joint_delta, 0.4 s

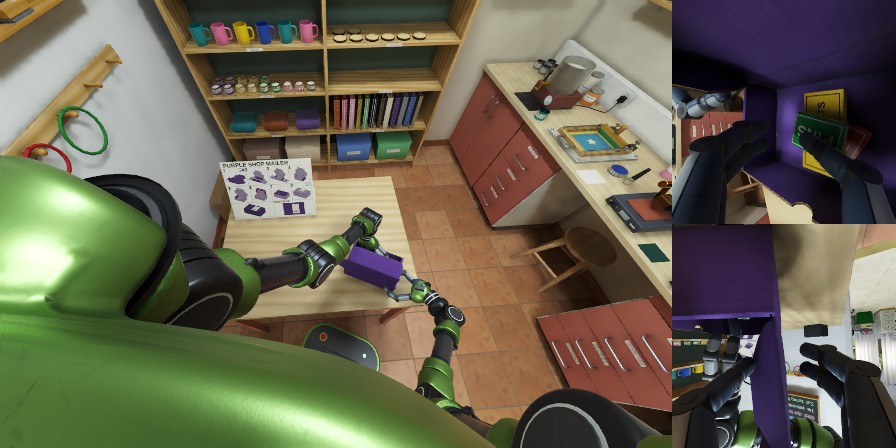R joints 16 -9 70 90 -62 139, 400 -81 918, -1 94 -34, -100 -3 -5, 47, tips 0 -40 145, 12 25 147, -12 24 147. L joints -17 25 44 5 -80 -89, 487 -18 877, -32 -64 -70, 6 72 -69, 32, tips 0 25 145, 12 -24 147, -12 -24 147. Torso joints 823. Base. Camera 91 24 1812, 47 19 -86, 38 -93 0

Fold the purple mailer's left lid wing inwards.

R480493506509516500492t500500500i500492500m500491500 L500506474502517497530t500530502i500500500m500500500 T499 B500500500
